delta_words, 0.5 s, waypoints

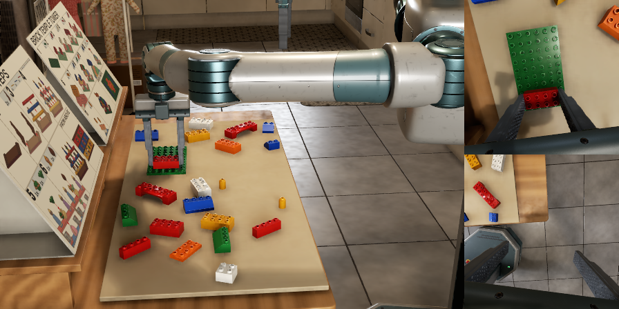R 147 481 1902, 0 100 0, 15 0 99, 128. L -175 671 1477, 0 100 0, 100 0 5, 62. Base. Camera 711, -1 41 91, 100 2 0

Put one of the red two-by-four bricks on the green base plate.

R right 0 tipaway 0 L left 1 down 10 away 1 tipaway 0 close 15 B500500500
